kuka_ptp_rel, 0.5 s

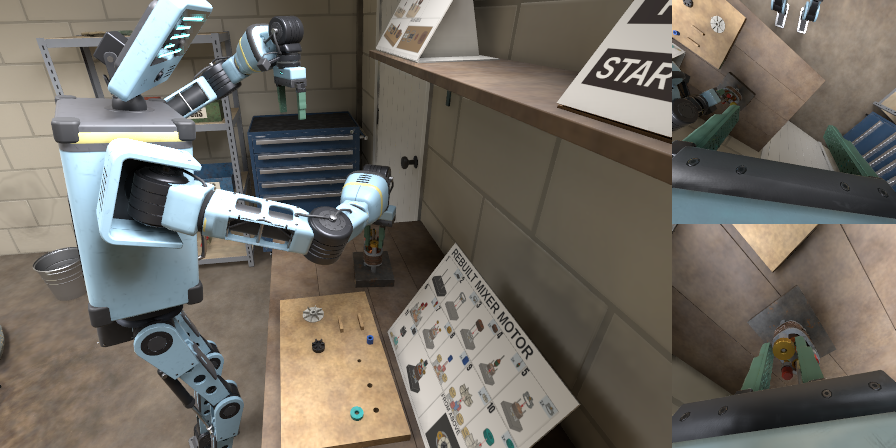R joints 75 31 -65 74 67 -95 0, 550 -240 957, 0 0 -100, -59 81 0, 30. L joints 121 7 -73 71 -74 115 -109, 432 11 1317, 0 0 -100, 0 100 0, 110. Torso joints 512. Base. Camera -54 -992 1547, 46 74 -48, 84 -54 -2

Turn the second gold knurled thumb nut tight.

R: PTP_REL {A1 3.59, A2 1.01, A3 -6.39, A4 -0.29, A5 4.29, A6 3.09, A7 -63.06}
